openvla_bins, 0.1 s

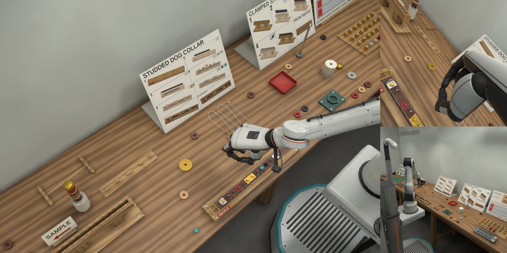R 180 122 1345, -8 51 86, -91 -38 15, 0, tips 25 50 154, 26 79 157, 9 63 89, -15 60 80, -31 59 73. Base. Camera 1361, 0 -53 -85

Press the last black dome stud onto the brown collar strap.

128 139 131 127 134 137 0 128 128 128 128 128 128 128 128 128 128 128 128 128 128 128 128 128 128
